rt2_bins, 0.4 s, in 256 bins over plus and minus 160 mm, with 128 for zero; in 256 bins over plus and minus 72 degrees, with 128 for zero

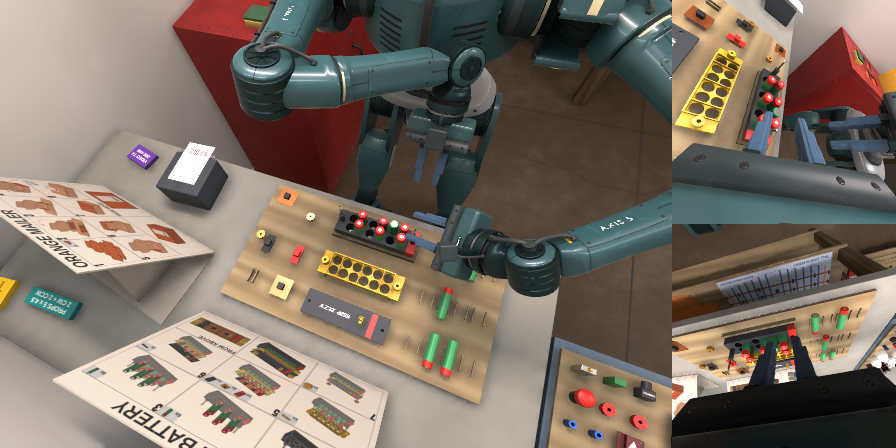R 280 65 141, 45 0 -89, 1 100 1, 23. L 389 79 135, -30 -78 -55, -90 5 43, 32. Base. Camera 663 97 701, -37 -26 -89, -38 92 -11

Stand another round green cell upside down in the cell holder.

0 128 128 128 128 128 128 202 141 163 124 178 150 162 181 128 128 128
